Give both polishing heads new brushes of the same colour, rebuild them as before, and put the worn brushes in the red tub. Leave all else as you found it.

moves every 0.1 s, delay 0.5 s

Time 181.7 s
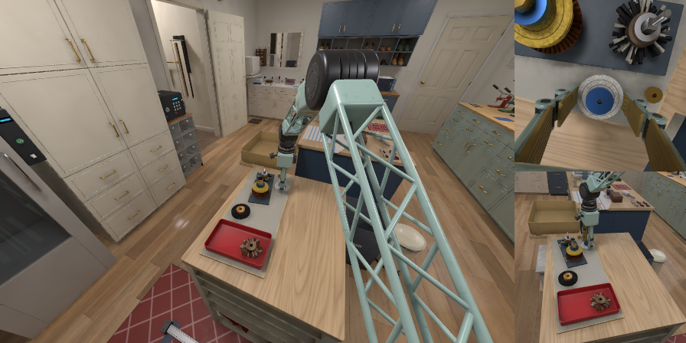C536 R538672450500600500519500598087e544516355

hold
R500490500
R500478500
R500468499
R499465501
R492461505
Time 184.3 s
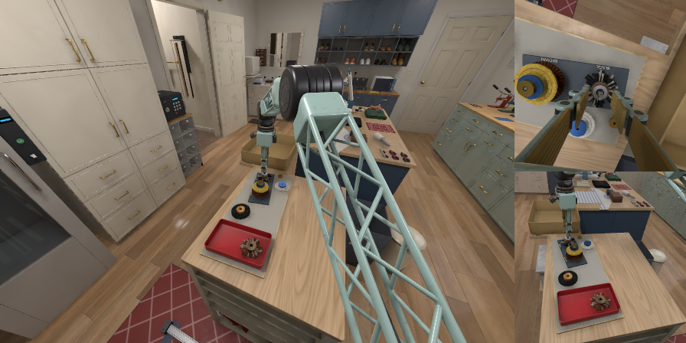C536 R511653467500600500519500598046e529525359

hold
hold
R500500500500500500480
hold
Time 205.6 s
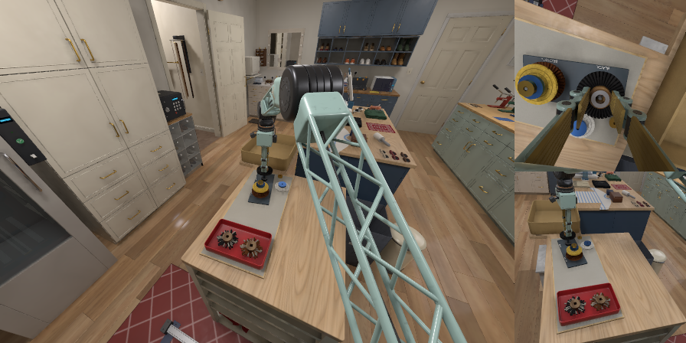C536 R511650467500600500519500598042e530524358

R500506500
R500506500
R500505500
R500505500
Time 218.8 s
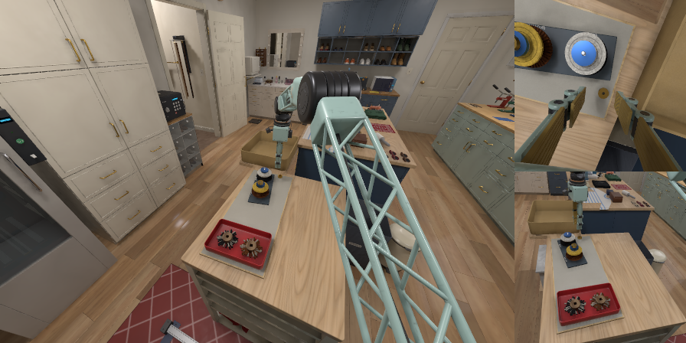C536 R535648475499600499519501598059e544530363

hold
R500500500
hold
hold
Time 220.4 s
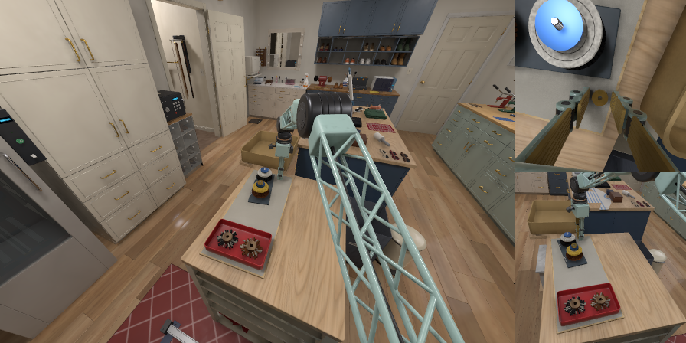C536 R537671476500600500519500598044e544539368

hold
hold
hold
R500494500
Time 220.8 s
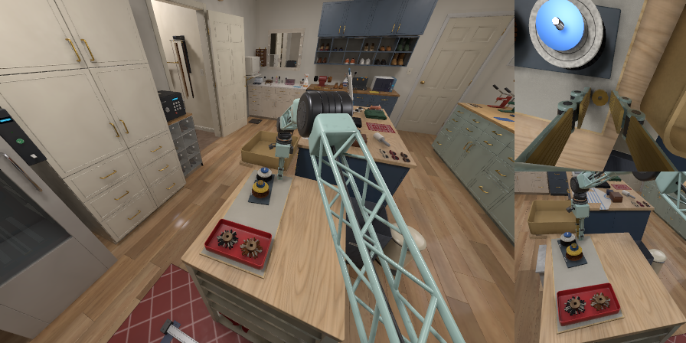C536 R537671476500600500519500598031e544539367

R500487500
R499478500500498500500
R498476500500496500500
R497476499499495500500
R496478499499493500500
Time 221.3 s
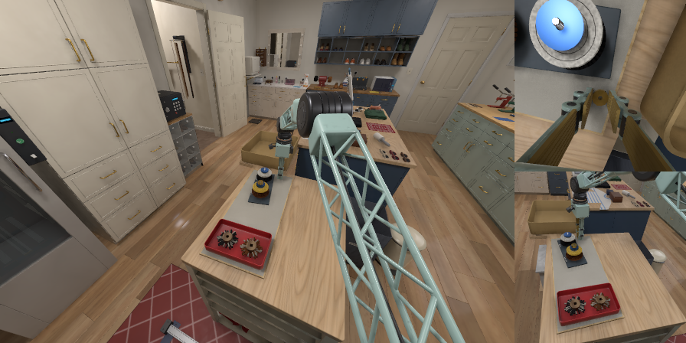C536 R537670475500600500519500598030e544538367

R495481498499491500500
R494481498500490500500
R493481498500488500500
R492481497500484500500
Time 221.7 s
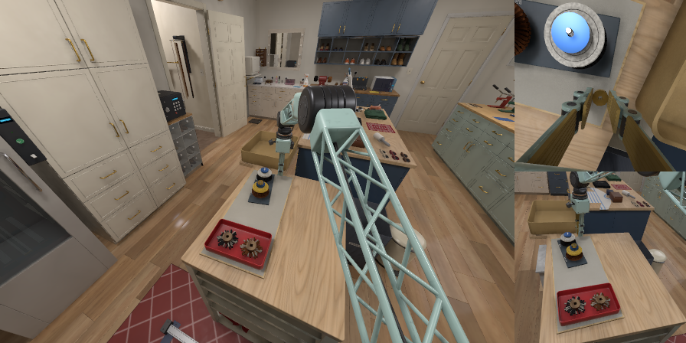C536 R537662475500600501516499599030e544535366

R490484496500480500500
R487486495499476500500
R484487495499472500500
R483489495499470500500
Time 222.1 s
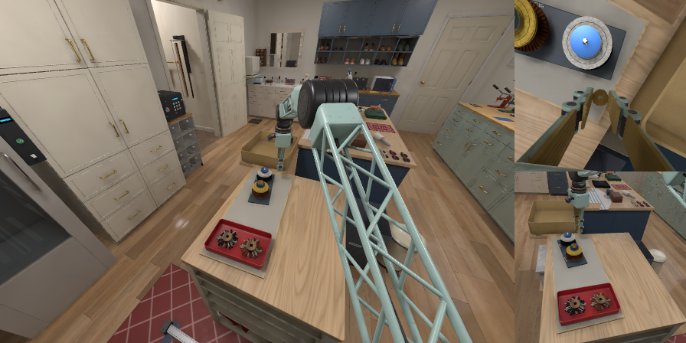C536 R534653475500600500499500600030e543530363

R483491494500468500500
R482494494500467500500
R481496494500466501500
R480497494500465501500
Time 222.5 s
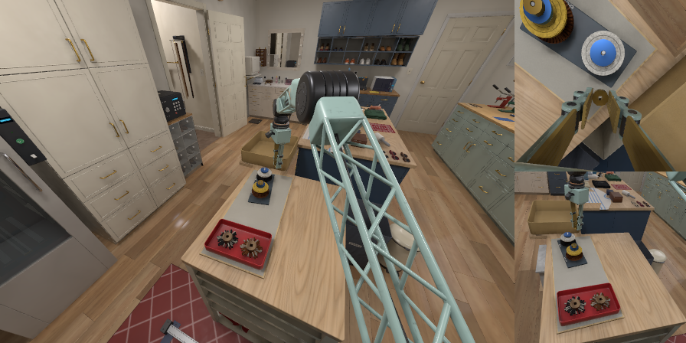C536 R529646473500600500465500594030e540526360

R481498494500464500500
R481499494500464500500
R482501494499466500500
R484501494499470501500
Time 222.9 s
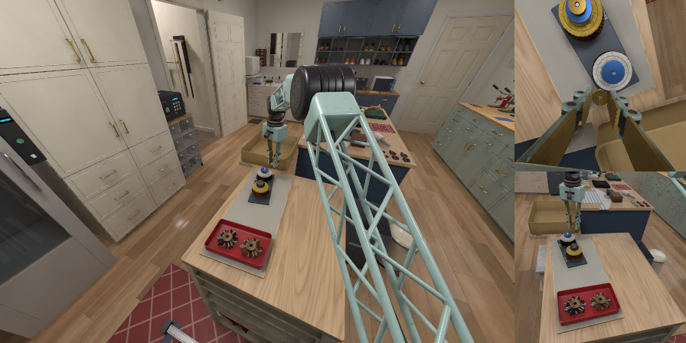C536 R522644470500600500429500571030e537523359

R490500497500482501500
R497499499
hold
R501500500500500500500
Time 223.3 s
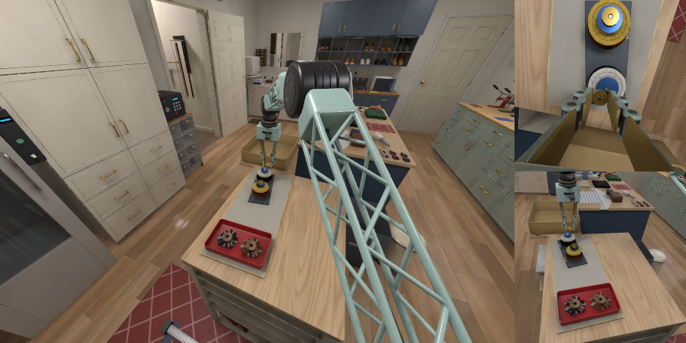C536 R513643467500600500402500519030e531521357

hold
R500500500
R500502500
R500503500
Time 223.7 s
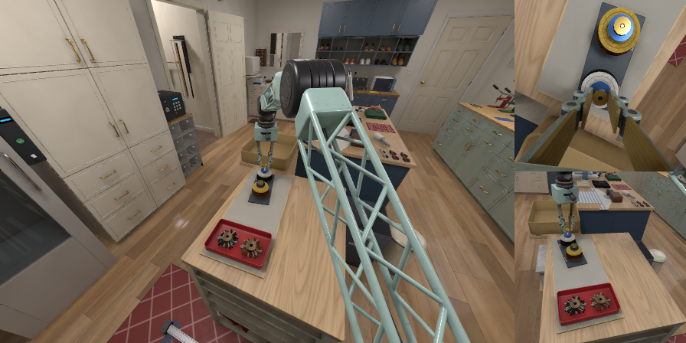C536 R511643467499600500400499503030e530521356

R500505500
R500505500
R500506500
R500505500
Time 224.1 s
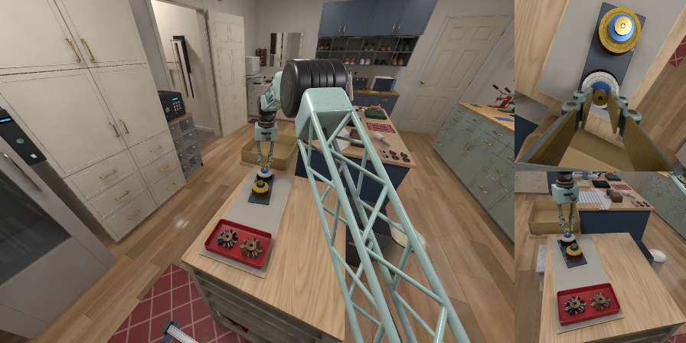C536 R511643467500600500400500502030e530521356

R500505500
R500505500
hold
hold
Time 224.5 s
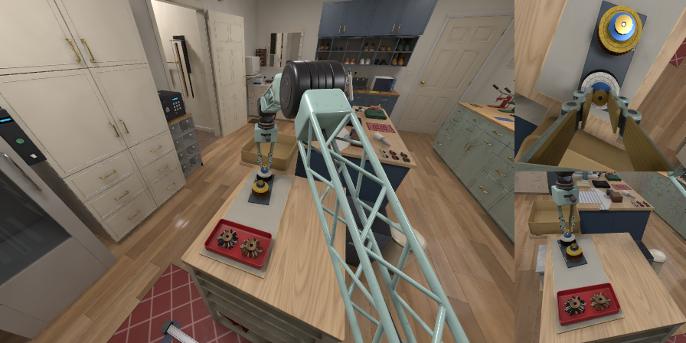C536 R511646467500600500400500503030e530522357

R500501500500517500500
R500501500500534500500
R500501500500542500500
R500501500500542500500
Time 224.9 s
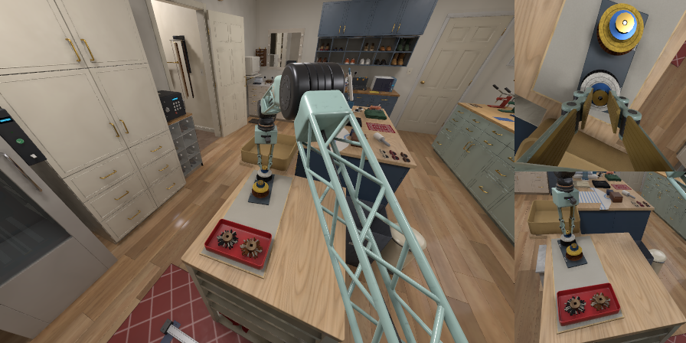C536 R511647467500600500400500503030e530522357

R500501500500542500500
R500501500500542500500
R500501500500542500500
R500501500500541500500
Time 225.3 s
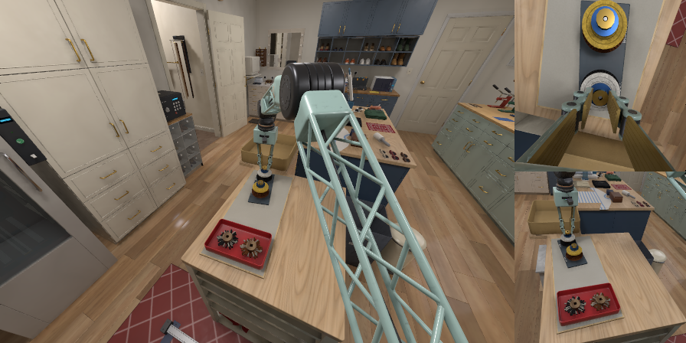C536 R511647467500600500406500534030e530522357

R500501500500542500500
R500501500500542500500
R500501500500542500500
R500501500500542500500
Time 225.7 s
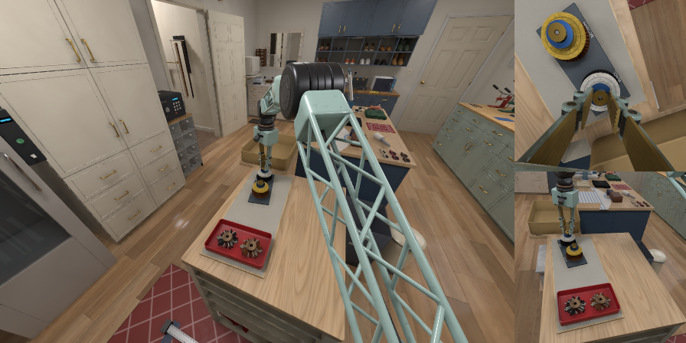C536 R511647467500600500450500587030e530522357

R500501500500542500500
R500501500500541500500
R500501500500542500500
R500501500500542500500
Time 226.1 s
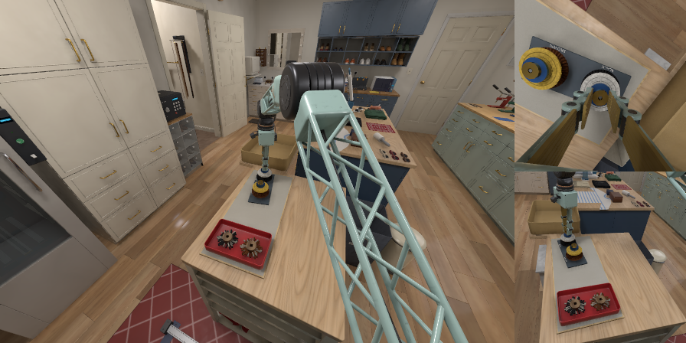C536 R511647467500600500511500599030e529522357

R500501500500541500500
R500501500500541500500
R500501500500542501500
R500501500500542500500
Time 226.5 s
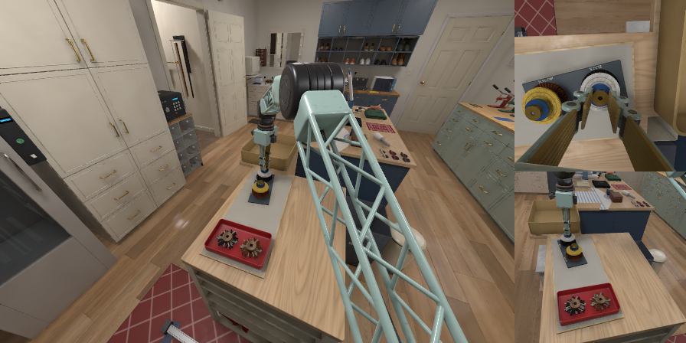C536 R511647467500600500567500574030e529522357

R500501500500542500500
R500501500500542500500
R500501500500542500500
R500501500500541500500
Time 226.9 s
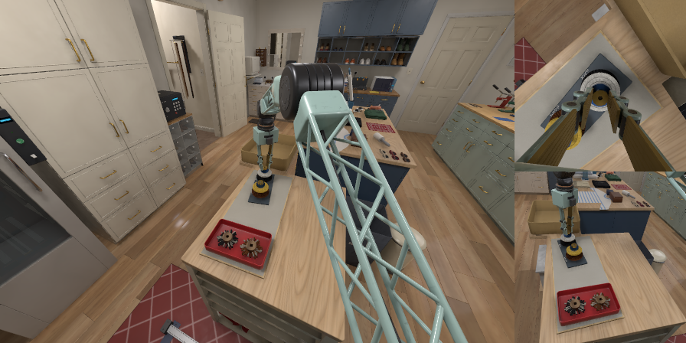C536 R511647467500600500598500521030e530522357

R500501500500542501500
R500501500500542500500
R500501500500542500500
R500501500501541500500
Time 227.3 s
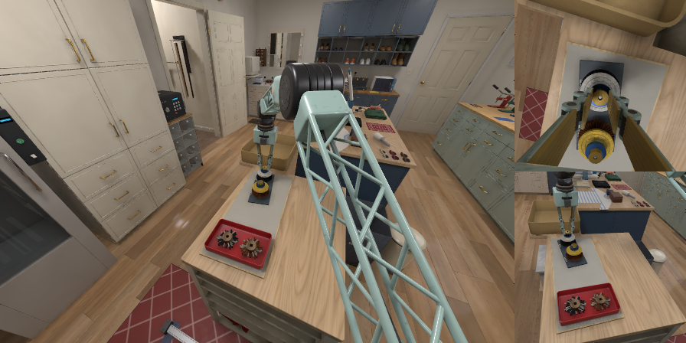C536 R511647467500600500592500460030e529522357

R500501500500542501500
R500501500500542500500
R500501500500542500500
R500501500500542500500
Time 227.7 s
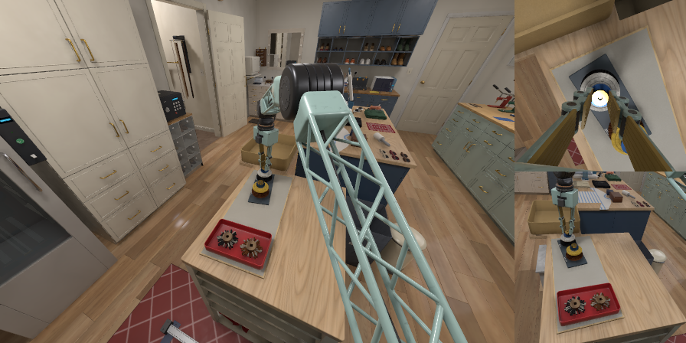C536 R511647467500600500551500414030e529523357

R500501500500542500500
R500501500501542500500
R500501500500541500500
R500501500500542500500
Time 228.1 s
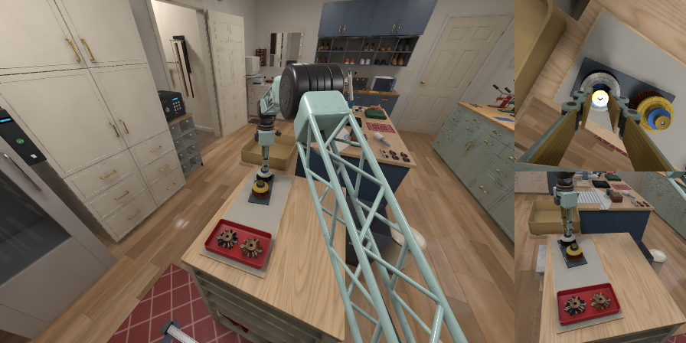C536 R511648467500600500491500400030e530523357

R500501500500542500500
R500501500500536500510
R500501500500521500508
hold
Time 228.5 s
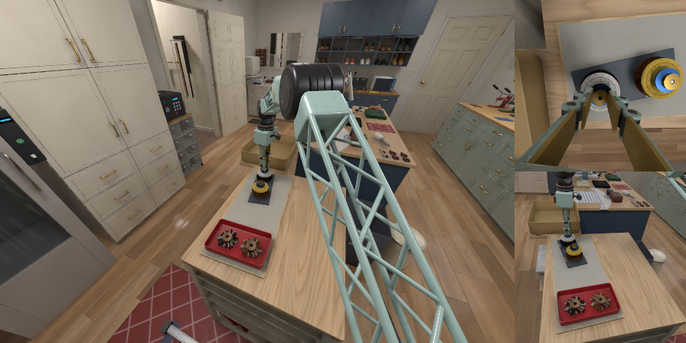C536 R511648467500600500435500424030e530523357

hold
hold
hold
R500500500500483500500
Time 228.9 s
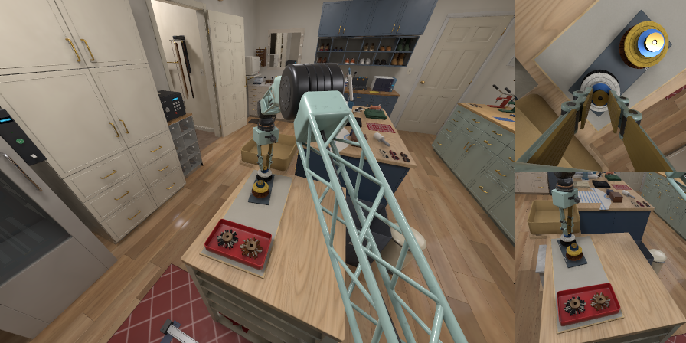C536 R511648467500600500407500463037e530523357

R500500500500465500500
R500500500500458500500
R500500500500458500500
R500500500500458500500
R500500500500458500500
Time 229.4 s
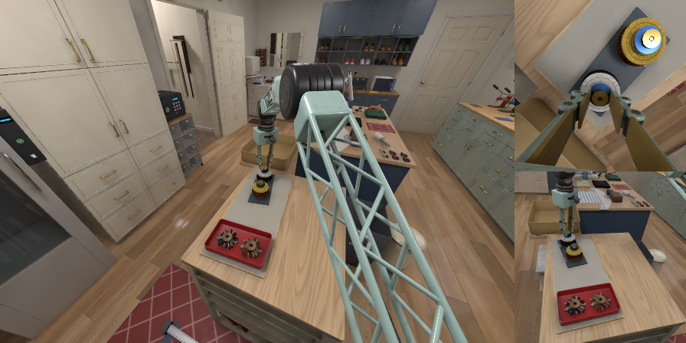C536 R511648467500600500407500462039e530523357

R500500500500458500500
R500500500500458500500
R500500500500458500500
R500500500500459500500
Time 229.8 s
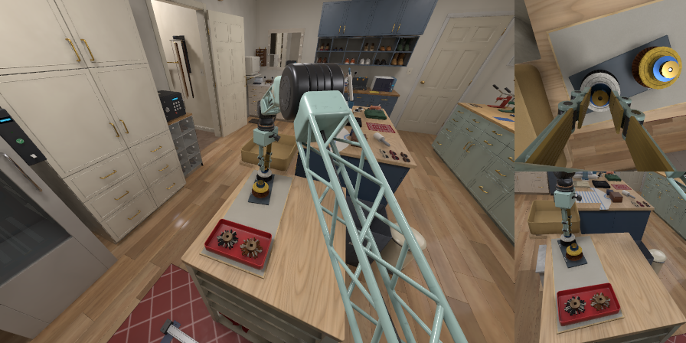C536 R511648467500600500446500416039e530523357

R500500500500459500500
R500500500500458500500
R500500500500458500500
R500500500500459500500
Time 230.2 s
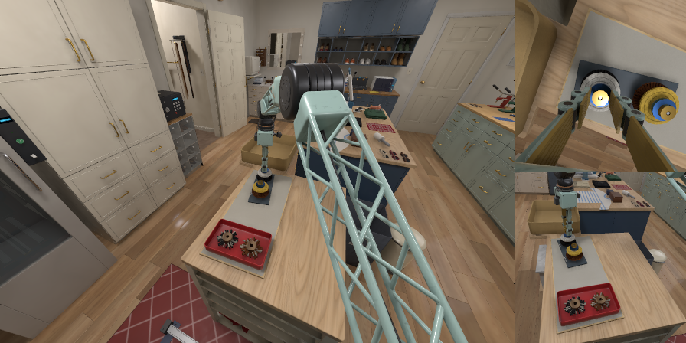C536 R511648467500600500506500400039e530522357

R500500500500458500500
R500500500500458500500
R500500500500458500500
R500500500500458500500
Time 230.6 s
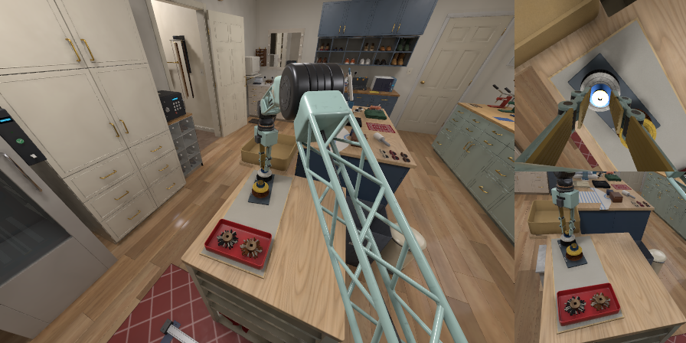C536 R511648466500600500557500418039e530522357

R500500500500458500500
R500500500500459500500
R500500500500459500500
R500500500500458500500
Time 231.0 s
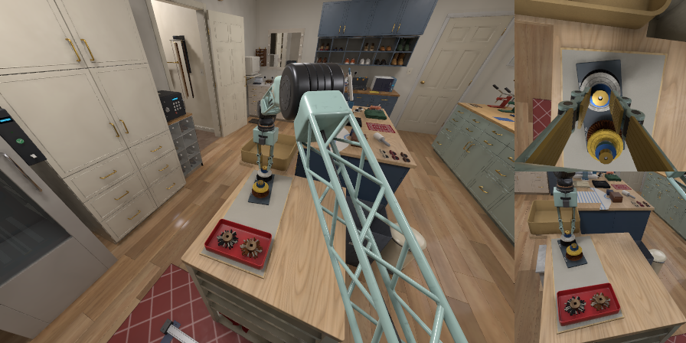C536 R511648466500600500596500474039e530522357

R500500500500458500500
R500500500500458500500
R500500500500458500500
R500500500501459500500
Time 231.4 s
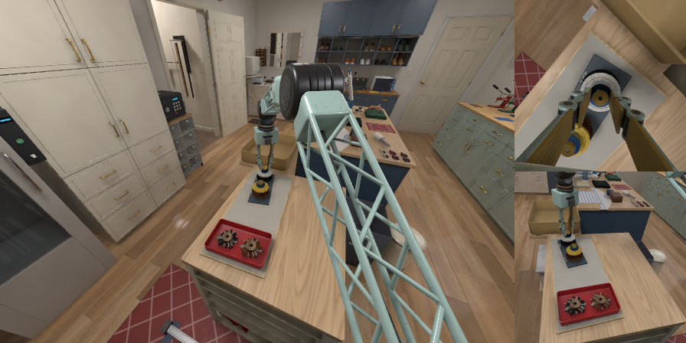C536 R511648467500600500594500535039e530523357

R500500500501459500500
R500499500500458500500
R500500501500458500500
R500500500500459500500
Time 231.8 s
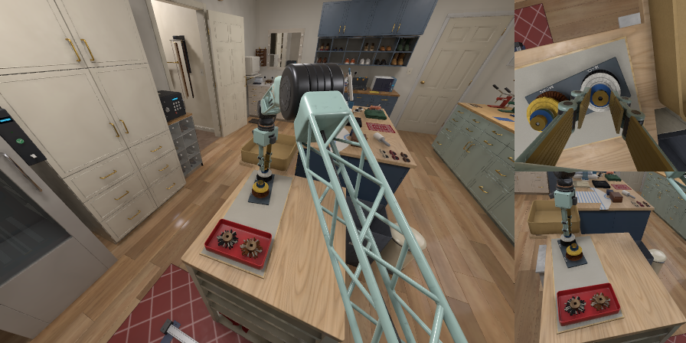C536 R511648467500600500555500583039e530523357

R500500499500458500500
R500500500500458500500
R500500500500458500500
R500500500500458500500
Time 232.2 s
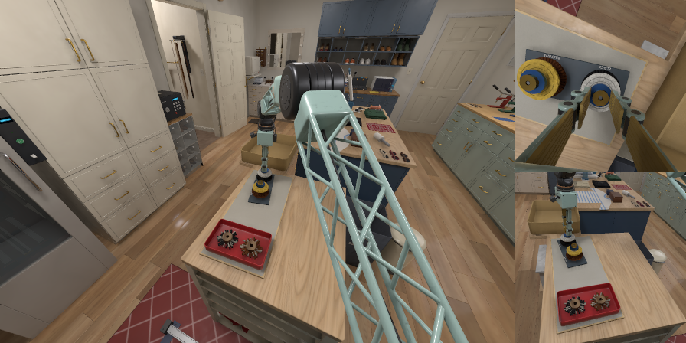C536 R511648467500600500496500600039e530523357

R500500500500458500500
R500500500500459500500
R500500500501459500500
R500500500501464500500
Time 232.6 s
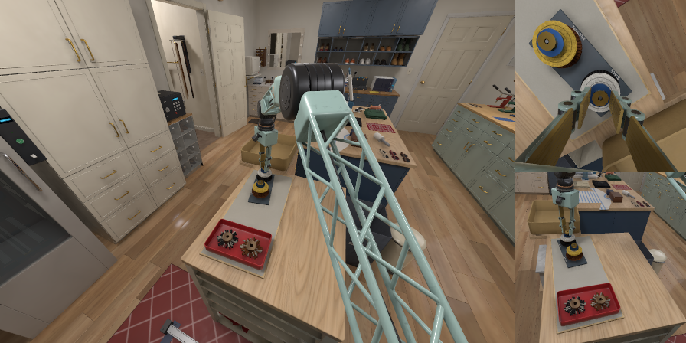C536 R511648467500600500439500579039e530523357

R500500500500479500500
R500500501500493500500
hold
R500500500500501500481
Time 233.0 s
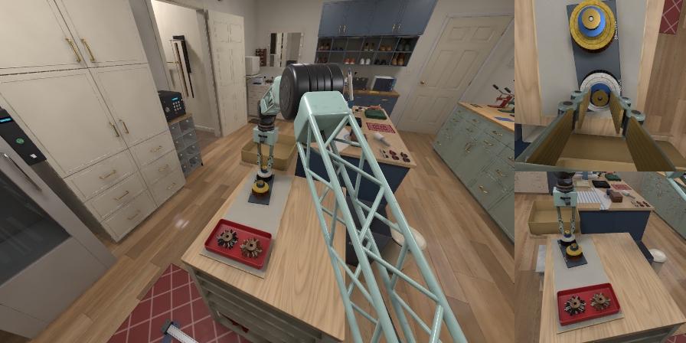C536 R511648467500600500404500529039e530522357

hold
hold
hold
hold
